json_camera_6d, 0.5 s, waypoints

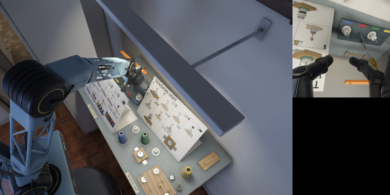R -37 -82 1180, 23 23 95, -74 -59 32, 39, tips 0 -32 175, 30 119 162, 0 30 178, -30 125 157. Base. Camera 1982, -2 -55 -83
{"arm": {"position": [-0.037, -0.082, 1.180], "rotation": [-0.632, 0.775, -0.032, -0.741, -0.591, 0.321], "gripper": 0.039, "thumb": [0.000, -0.032, 0.175], "index": [0.030, 0.119, 0.162], "middle": [0.000, 0.030, 0.178], "ring": [-0.030, 0.125, 0.157]}, "base": [0.000, 0.000, 0.000]}

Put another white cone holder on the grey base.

{"arm": {"position": [-0.010, 0.040, 1.142], "rotation": [-0.938, 0.344, 0.038, -0.314, -0.894, 0.321], "gripper": 0.040, "thumb": [0.000, -0.033, 0.175], "index": [0.030, 0.124, 0.156], "middle": [0.000, 0.030, 0.178], "ring": [-0.030, 0.124, 0.156]}, "base": [0.000, 0.000, 0.000]}
